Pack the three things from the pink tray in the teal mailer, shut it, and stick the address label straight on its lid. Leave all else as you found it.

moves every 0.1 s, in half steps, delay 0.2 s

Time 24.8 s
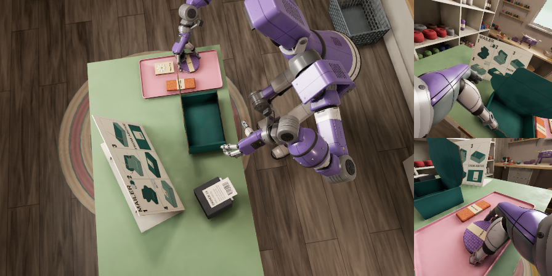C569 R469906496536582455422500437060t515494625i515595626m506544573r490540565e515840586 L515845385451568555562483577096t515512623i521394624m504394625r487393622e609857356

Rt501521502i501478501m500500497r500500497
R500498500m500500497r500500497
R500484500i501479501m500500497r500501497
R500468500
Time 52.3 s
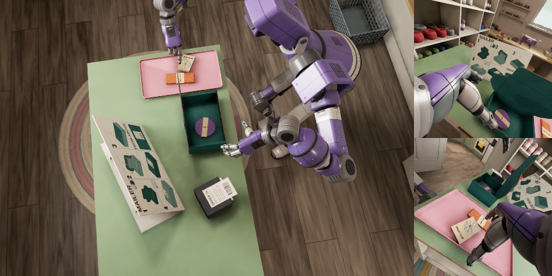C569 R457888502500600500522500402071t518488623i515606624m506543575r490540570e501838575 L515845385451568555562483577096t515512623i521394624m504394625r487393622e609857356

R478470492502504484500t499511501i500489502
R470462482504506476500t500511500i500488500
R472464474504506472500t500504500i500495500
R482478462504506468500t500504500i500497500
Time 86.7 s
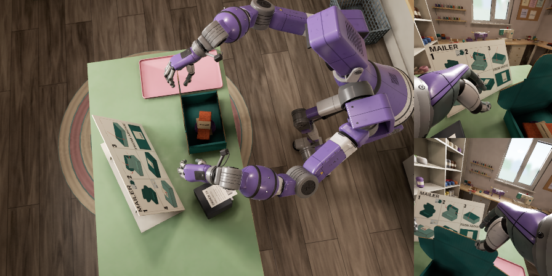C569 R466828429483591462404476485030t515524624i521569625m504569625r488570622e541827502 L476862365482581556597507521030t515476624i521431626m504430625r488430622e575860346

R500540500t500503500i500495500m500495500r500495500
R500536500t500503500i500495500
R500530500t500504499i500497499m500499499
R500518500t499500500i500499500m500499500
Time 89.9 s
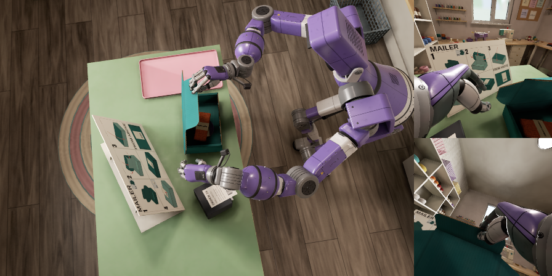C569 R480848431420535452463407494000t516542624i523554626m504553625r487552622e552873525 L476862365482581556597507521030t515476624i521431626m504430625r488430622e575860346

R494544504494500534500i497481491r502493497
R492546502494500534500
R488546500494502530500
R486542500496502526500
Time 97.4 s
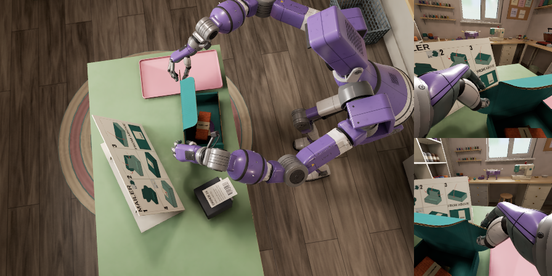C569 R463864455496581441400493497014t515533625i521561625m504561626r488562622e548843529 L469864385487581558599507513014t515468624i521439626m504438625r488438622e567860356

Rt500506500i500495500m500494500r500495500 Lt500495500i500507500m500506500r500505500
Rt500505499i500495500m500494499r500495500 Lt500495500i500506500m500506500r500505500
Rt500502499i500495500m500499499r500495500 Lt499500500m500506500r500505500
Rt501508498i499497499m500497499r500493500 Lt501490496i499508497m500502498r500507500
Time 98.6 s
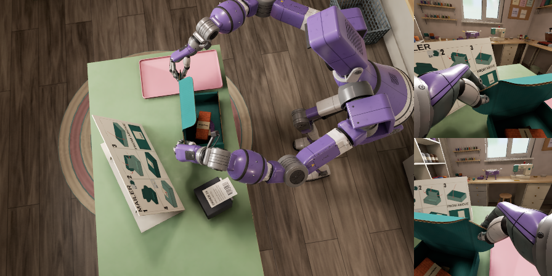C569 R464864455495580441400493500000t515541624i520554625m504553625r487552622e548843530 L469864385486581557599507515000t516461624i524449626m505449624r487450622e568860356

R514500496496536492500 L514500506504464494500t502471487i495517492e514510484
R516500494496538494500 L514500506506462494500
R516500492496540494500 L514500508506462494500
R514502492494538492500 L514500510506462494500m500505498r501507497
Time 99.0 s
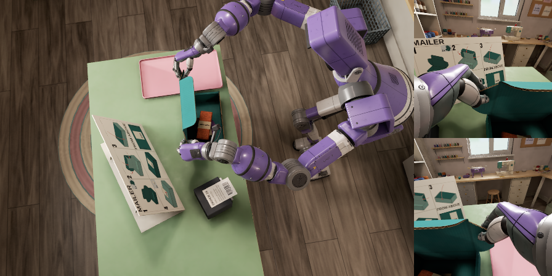C569 R466864455484580442403499525000t514541624i519554625m504553625r487553622e549841531 L472864385475580554592502540000t516461624i523449626m505448624r487448622e571863352

R514502490494538492500e490488480 L514500512508460494500
R514502488494538494500 L512500514508460494500
R514502486492540494500 L510502516508462496500
R514502486492540494500 L510502518508462496500
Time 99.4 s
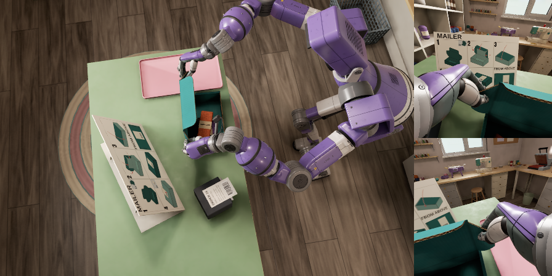C569 R468864454473579445412503547000t514541624i519554625m504553625r487553622e548840528 L474864386465579550579497561000t515461624i521449626m505448624r487449622e571865353

R514504484492538498500 L510502518510462498500
R514504482492538500500 L512502518510462502500
R516506482490538502500e486500464 L514504520510462506500t504471486m500504499
R518508482488536506500e488500466 L514506520510464508500e492512520
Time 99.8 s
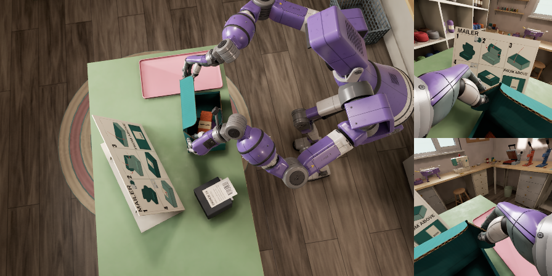C569 R471864452458577451432509573000t514541624i519554625m504553625r488552621e544839520 L476864389451577542556491582000t515461625i521448626m505449624r487450622e569867358

R520510482488534510500 L516510520510466510500
R520512482488532514500 L516512520510468514500
R524518482488528518500 L520516520508472520500
R528522484488522524500 L524520518508478526500
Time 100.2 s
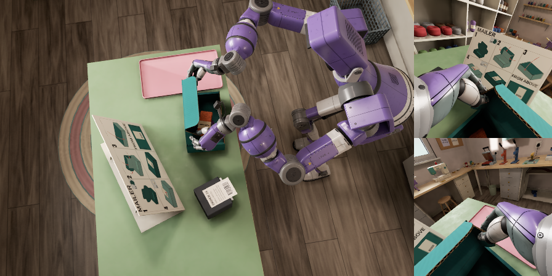C569 R474864449444571458450512586000t515541624i519554625m504553625r488551621e542840515 L479865391438571533536488593000t516461625i521448626m505449624r488451621e568869360

R532528490490514532500 L528526516506488532500
R530532492494504536500 L528530510502496536500
R532536494496498538500e506560510 L530534508500500540500e552552470
R530538496496496538500e512586510 L528536508498502540500
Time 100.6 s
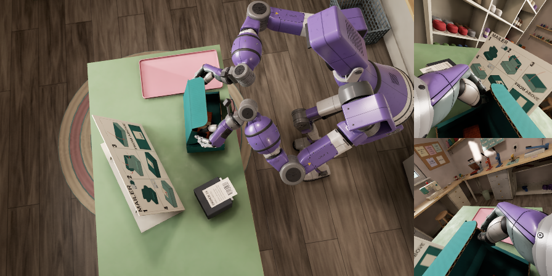C569 R480867448423554465464509593000t515541624i519554625m504554625r488551621e542847513 L484868394419554523522490597000t516461624i521448626m505448624r487450621e574881360

R526538498496496538500e520602508 L526536506498504538500
R524540498496498538500e528604506 L524538504498504538500i498519491m500503499
R522540500496498536500e532596506 L520538502500502536500
R518536502496498532500e536588506 L518536502500502532500e550546500
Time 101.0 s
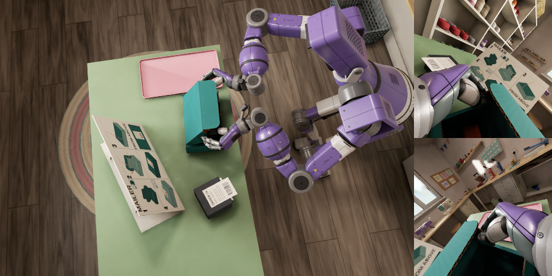C569 R486873449412529464462500593000t515541624i519554625m504554625r488552621e545865515 L490873394407529522523499597000t516461625i521448626m505448624r487450621e585890354

R512530500496498524500e532568504 L512528500498502524500e542542506
R508522500498498516500e524546502 L506520500498502516500e530528508
R504514500500498508500t502529486m500493497e514526502 L504514500500502508500e518516504
hold
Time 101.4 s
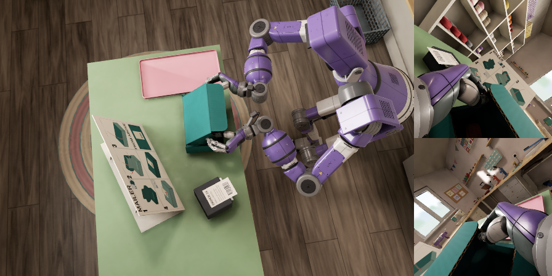C569 R489878449408509463462495593000t515541625i519554625m504553625r488552622e551879515 L493878394403509522523506597000t516461625i521448626m505449624r488451621e593897355

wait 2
Rt501515494i501492497m500497499r500498499
Rt501500500i500499500m500499500r500499500
Rt500499500i500501500m500501500r500501500
Rt500499500i499502500m500502500r500502500 Lt502470486m500502500
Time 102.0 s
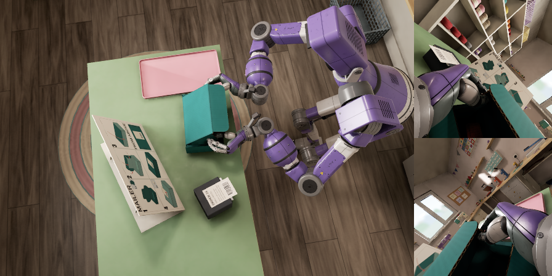C569 R489879449407507463462494592000t515540625i520554625m504553625r488552621e552881515 L494879394403507522522506597000t516461625i521448626m505449624r488451621e594898356

Rt500499500i499503500m500503500r500503500
Rt500498500i499503500m500503500r500504500
Rt500491499i500509500m500509500r500510500
Ri502509500r500508500
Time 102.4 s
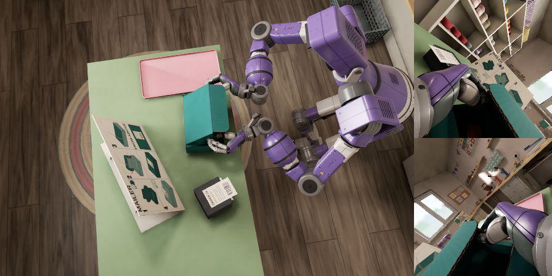C569 R489879449408508462462494592005t515537625i518557625m504556625r488555622e552881516 L494879394403507522523506597000t516461625i521448626m505448625r488451621e594898356

Ri502506500r500507500
Ri502501500
R512502500r500502500
R534502502e516524504
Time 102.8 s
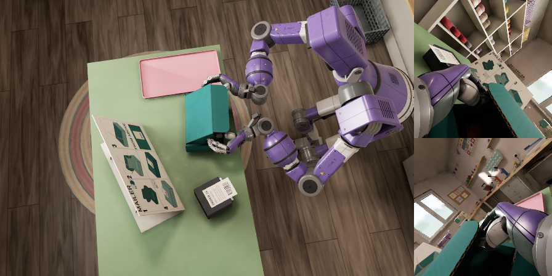C569 R489879449408508462462494592020t515530624i520565625m504564625r488563622e552881516 L494879394403507522523506597000t516461625i521448626m505448625r488451621e594898356

R554504510e530540510
R564504522e540546520
R556500540504494500500e548536546
R532494558514486496500e555512582
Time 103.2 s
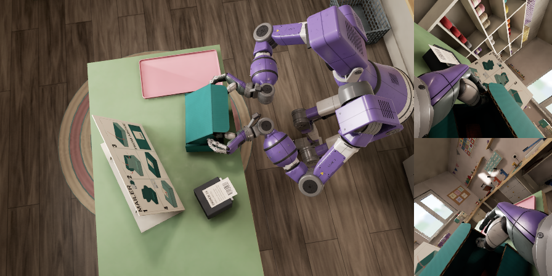C569 R499880451408508462462494592020t515529624i521564625m504564625r487565622e558887518 L494879394403507523523506597000t516461625i521448626m505448625r488451621e594898356

R508488564522478494500e555484600
R492480560524474494500e549462602
R484476550524472494500e539446594
R480474540526472492500
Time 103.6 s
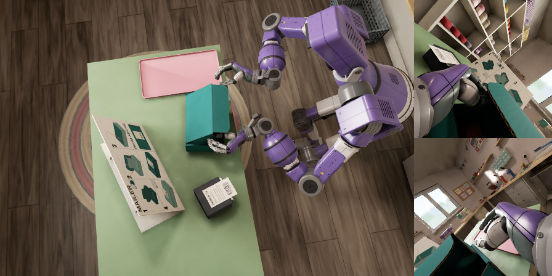C569 R503878463415517451449484584020t515529624i521564625m504564625r487565622e569886537 L494879394403507523523506597000t516461625i521448626m505448625r488451621e594898356

R476472534526472492500
R470470528524472492500
R466472522524474492500
R462474518526474492500
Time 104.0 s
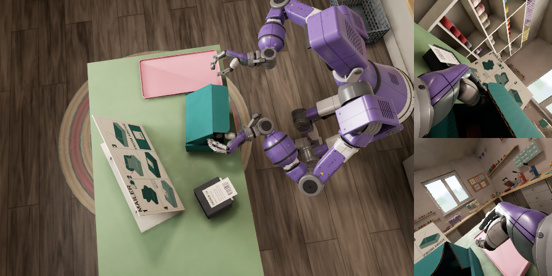C569 R498873470427532439432473568020t515529624i521564625m504564625r487565622e574871552 L494879394403507523523506597000t516461625i521448626m505448625r488451621e594898355

R462476510526474492500
R460478504526472490500
R460482498526472490500
R458484492526474492500
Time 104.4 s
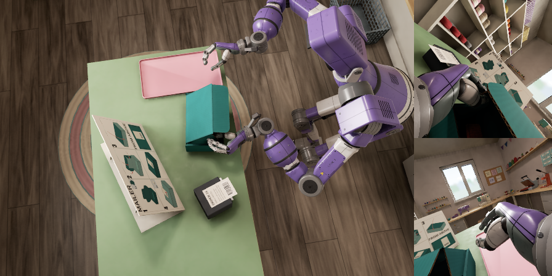C569 R491868472442548434418466547020t515529624i521564625m504564625r487565622e576860557 L494879394403507523523506597000t516461625i521448626m505448625r488451621e594898356

R458486488526474492500
R460490482524472492500
R462490480524472492500e464466478
R464492476526474492500e460460474
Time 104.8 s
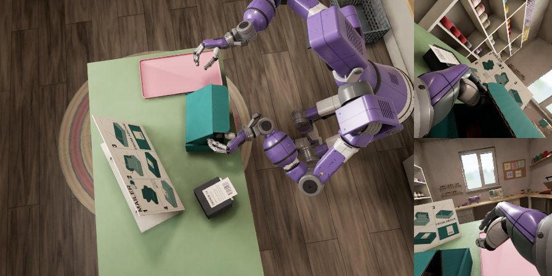C569 R484866470457562434410465526020t515529624i521564625m504564625r487565622e573856556 L494879394403507523523506597000t516461625i521448626m505448625r488451621e594898356

R466494474526474492500e458466468
R468500470526474492500e456474462
R470502466526472492500e456472458
R476506464526474492500
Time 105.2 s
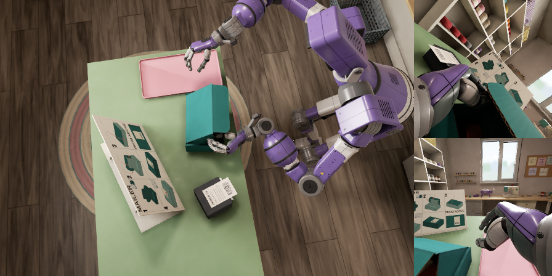C569 R477865465473575440405468502020t515529624i521564625m504564625r487565622e565849550 L494879394403507523523506597000t515461625i521448626m505448625r488451621e594898356

R478508462526474492500
R480512460526472492500 Lt502470485i498517492
R482512458526472492500
R486514454526472492500
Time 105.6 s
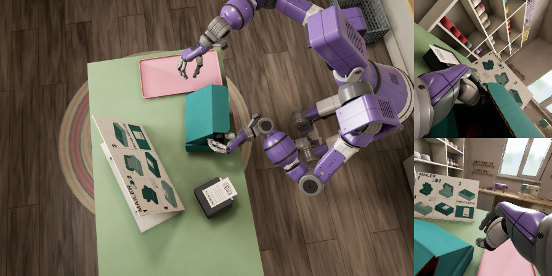C569 R472867457491588453406477475020t515529624i521564625m504564625r487565622e553843537 L494879394403507523523506597000t516461625i522449626m505448625r488451621e594898356

R488518452526474494500
R490520452524474494500
R490520452524474492500
R492520450522476494500
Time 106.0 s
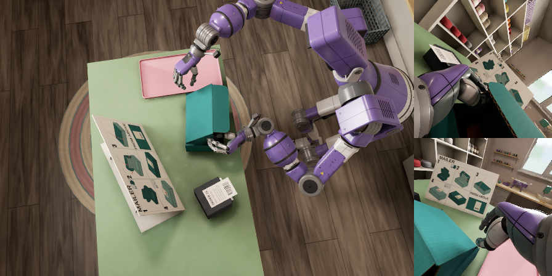C569 R470871447504595470413489453020t515529624i521564625m504564625r487565622e545841522 L494879394403508523523506597000t517461625i525449626m505448625r488451621e594898356

R494518456518482496500
R498516468514488496500
R498510480510492498500
Li494518492
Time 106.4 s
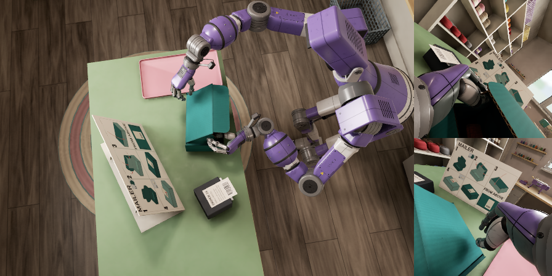C569 R469875439512598484420500440020t515529624i521564625m504564625r487565622e540840507 L494879394403508523523506597000t517461625i525449626m505448625r488451621e594898356

hold
R500500500
hold
Rt504502501i500505501m500501500
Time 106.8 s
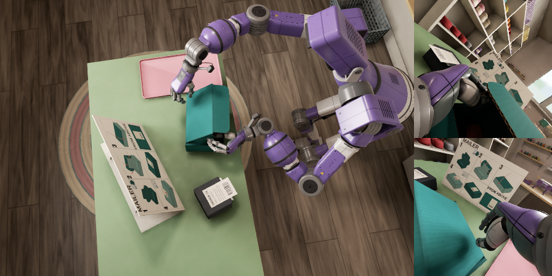C569 R469876438512598486421501439020t515529624i521564625m504564625r487565622e540840505 L494879394403507523523506597000t516461624i522449626m504448625r488451621e594898356

Rt527514497i501523501m500512503r500506501
Rt546532485i504554491m500545503r498527503
Rt545549469i505564479m500573488r496557494
Rt521556458i504549476m501569476r496567479
Rt497546462m501543474r497546478
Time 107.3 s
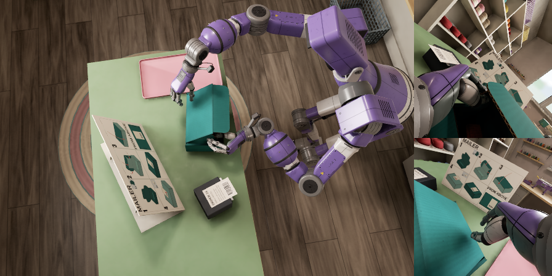C569 R469876438512598486421501439035t552549617i523603623m503594630r486582625e540840505 L494879394403507523523506597000t516461624i522449626m504448625r488451621e594898356

Rt491525479i501508492r499521484
Rt491509493i501506493m500507493r500506494
Rt493504499i500505495r500506494
R506500500500500496500m500501499
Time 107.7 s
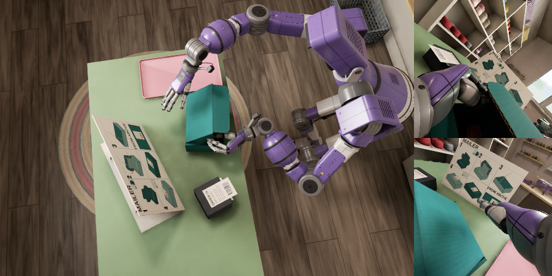C569 R469876438512598486421501439029t562601575i527639601m504651603r483640603e540840505 L494879394403507523523506597000t516461624i522449626m504448625r488451621e594898356

R516500500500502490500t497501501i500501499
R526500498500502484500t499500500r500501498
R536500496500502476500t501500500r500501498e500488498
R544500494502504470500t500500499r500500499
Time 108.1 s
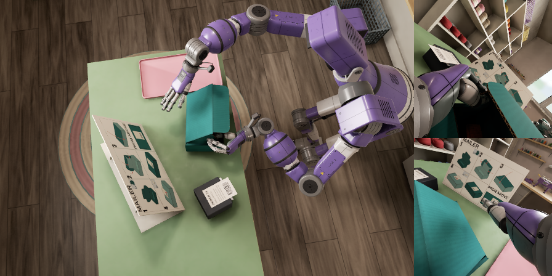C569 R472876438517598486421505439030t556604575i527643597m504653602r483645598e540840505 L494879394403507523523506597000t516461624i522449626m504448625r488451621e594898356

R548500496502506468500
R550500496500504468500r500499501
R548502498500504468500
R546504496502504472500
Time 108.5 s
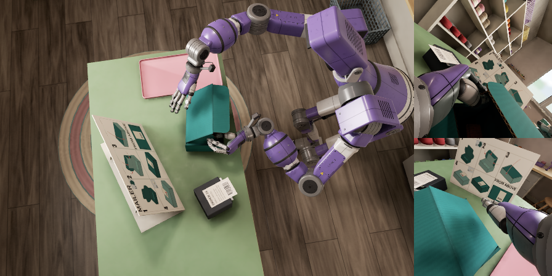C569 R481876437534593486421520441030t556604574i527643597m504653602r483645597e540838505 L494879394403507523523506597000t516461624i522449626m504448625r488451621e594898356

R542510496502504478500
R532514498500502486500
R526518500
R516514500
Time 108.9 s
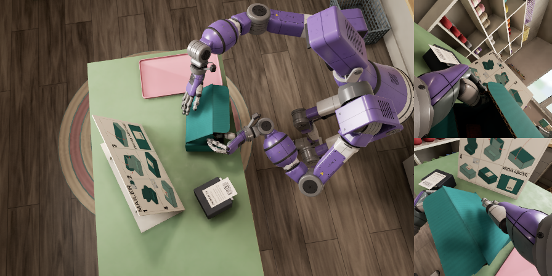C569 R492877436552584485425536444030t556604574i527643597m504653602r483645597e540840506 L494879394403507523523506597000t516461624i522449626m504448625r488451621e594898356

hold
hold
R500502500
Rm500499502
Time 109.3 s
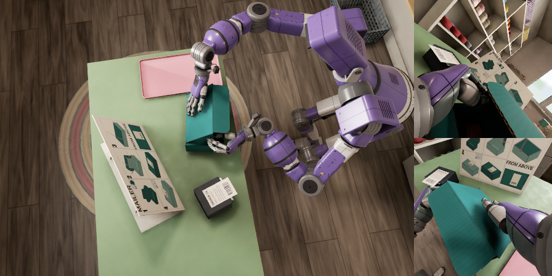C569 R495879436553583485426537444030t556604574i527643597m504654601r483645597e541841508 L494879394403507523523506597000t516461624i522449626m504448625r488451621e594898356

Lt500484494i498510496m500501499r501503499
Lt500501500i500501500m500501500r500501500
Rm500499500 Li500499500m500499500r500499500
Rm501500500 Lt500501500i500498500m500498500r500498500
Rm500499501 Lt500501500i500495501m500497500r500497500
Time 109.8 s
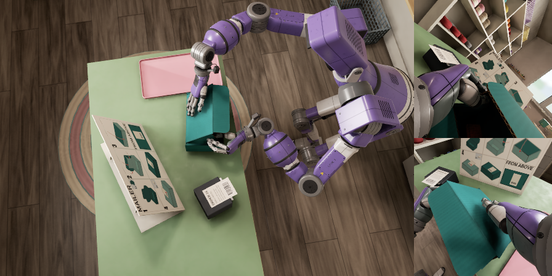C569 R495879436553584485426537444030t556604574i527643597m504654601r483645597e541841509 L494879394403507523523506597000t516463625i522448626m504448625r488450622e594898356

Rm500498503 Lt500502499i500497500m500496500r500497500
Rm500498502 Lt499507499i500492498m500491500r500493499
Li500486499r500493499
Rm500499501 Lt499503500m500495500r500492500
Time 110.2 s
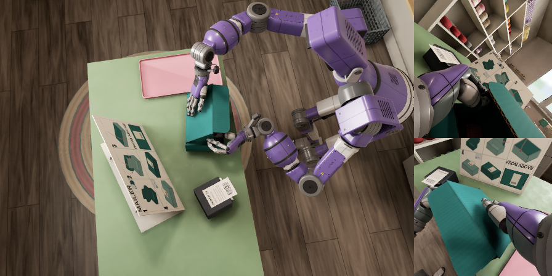C569 R495879436553584485426537444030t556604574i527643597m505655601r483645597e541841509 L494879394403507523523506597005t516465624i522447626m504444625r488447622e594898355

Rm500497503 Lt499499500i500495500r500494501
L512500500i499501500
L532502500i499503500e530518502
Rm499497503 L552502494e546524496
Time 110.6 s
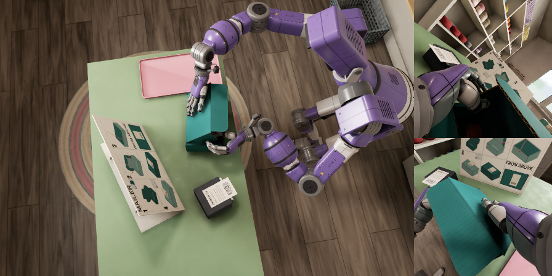C569 R495879436553584485426537444030t556604574i527644596m505654601r483645597e541841509 L494879394403507523523506597017t515469624i521436625m504438625r488438622e595899355

L566502485e554514478
Rm499497504 L564494466494504500500e556490448
Rm499497503 L550478444486512498500e561456418
Rm499498503 L532458444478518496500e549432410
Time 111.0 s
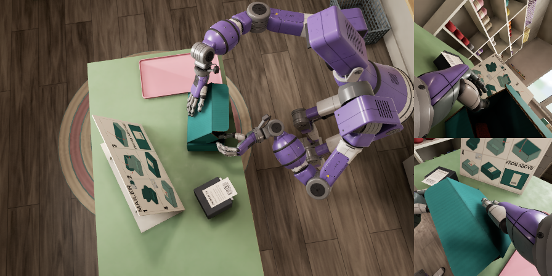C569 R495879436553583485426537444029t556604574i527644597m505652603r483645597e541841509 L507879391403508524525507597016t515469624i521438625m504438625r488437622e605901350

Rm499499502 L520440462474522496500e535420418
L510432486472524496500e516424436
Rm500499501 L502432506472524496500e502434456
Rm500496504 L498442522472524496500e490446472
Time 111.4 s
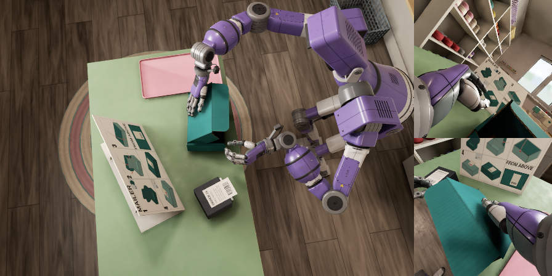C569 R495879436553584485426537444030t556604574i527644597m504653603r483645597e541841509 L512868383408516536539523589016t515469624i521438625m504438625r488437622e613885334

Rm500496503 L496450532472524496500
Rm500499501 L496458542472524494500
Rm500500499 L496466548472524494500
L496474552472524496500
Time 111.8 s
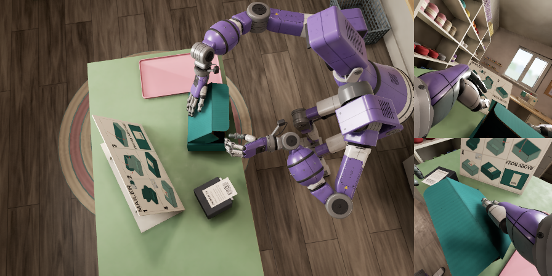C569 R495879436553584485426537444029t556604574i527644597m504651605r483645597e541841509 L512858390416528547554538575016t515469624i521438625m504438625r488437622e610876329

Rm500501498 L496482554474524496500
Rm500502499 L496488558474524494500e466474502
L498492560472524494500
L500494560472522496500
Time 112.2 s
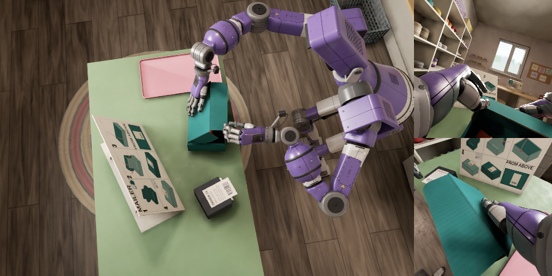C569 R495879436553583485426537444030t556604574i527644597m504653602r483645597e541841508 L511854402426542554568549555016t515469624i521438625m504438625r488437622e602871330

Rm500500499 L500498564472524496500
Rm500501498 L499500568472524496500
L499502570474522496500e450476524
Rm500501499 L499506566478520496500
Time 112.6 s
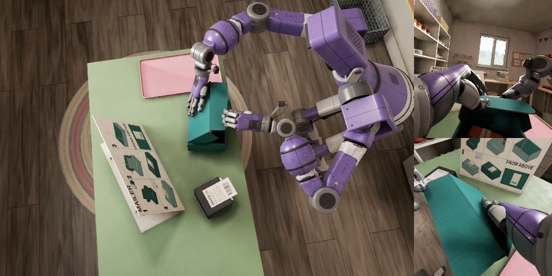C569 R495879436553583485426537444030t556604574i527644597m504653603r483645597e541841508 L511854416437555555577556531016t515469624i521438625m504438625r488437622e593867333

Rm500501498 L500508556482516496500
L502506538490510496500
L502502518496504498500
Rm500501497
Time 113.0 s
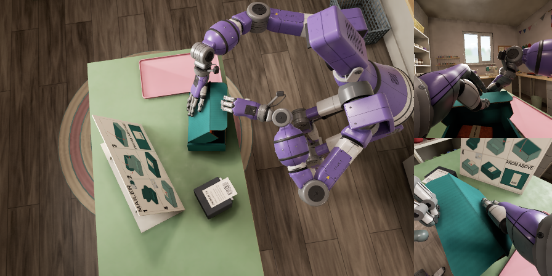C569 R495879436553583485426537444030t556604574i527644597m504653603r483645597e541841508 L512856428445564554581557515016t515469624i521438625m504438625r488437622e585864338

Rm500502497
Rm500502496
R504500500m500502496 L494498498t500496500i500505500m500505500r500505500
R510500500m500502495 L484494498
R512502500m500503494 L486502500t500496500i500505500m500505500r500506500
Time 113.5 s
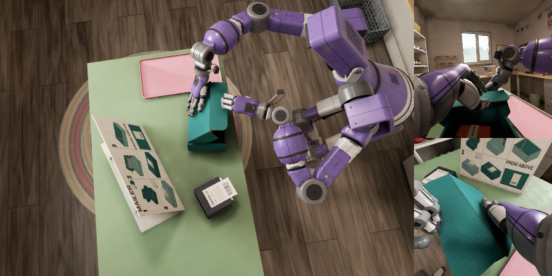C569 R495879436553583485426537444029t556604574i527644597m504652603r483645597e541841509 L511856428446564554581557514014t515468624i521439625m504439625r488438622e584864339

R508504500500500502500m500503494 L504520500t500496500i500505500m500505500r500506500
R506504500500500504500m500500501 L518536500502502502500i500505500m500505500r500506500
R504504500m500498504 L520544498504502504500t500496500i500505500m500505500r500501499e528534490
R504506500500500502500 L512548498506500506500t500496500i500504500m500504500r500499499e528538494
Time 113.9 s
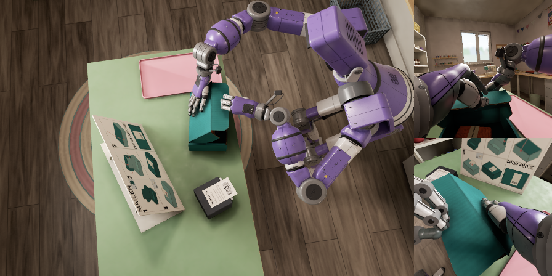C569 R497879436552584485425536444032t556604574i527644596m504656598r483645597e541841511 L511859428445564554581557514002t515463624i521445626m504446626r487445622e586867338

R502506500500500502500 L504548498508498508500t500496500i500503500e528542498
R504506500500500502500 L500544500510500510500i500501500m500501500
R506506500500500502500 L494540498512500510500t501493498i500506498m500503499
R506508500 L488532498510500510500t502483493i499511495m500505497r500501500
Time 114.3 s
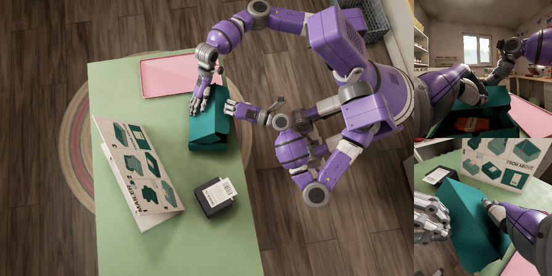C569 R498880436550585485425534444030t556604574i527644597m504654601r483645597e541842512 L513868428442557558577561517000t515460625i521448626m504449626r488444621e592875338

R504508500502500502500m500498502 L484526500508500508500t502481492i499512495m500505497r500501500
R504508500502500504500 L482522500508500506500t501491497i499506498m500502499r500499500
R504508500500500504500m500497504r500499501 L482522498508500506500t501499499i500502499m500499500r500498501
R504512500500500508500 L482522498506500506500
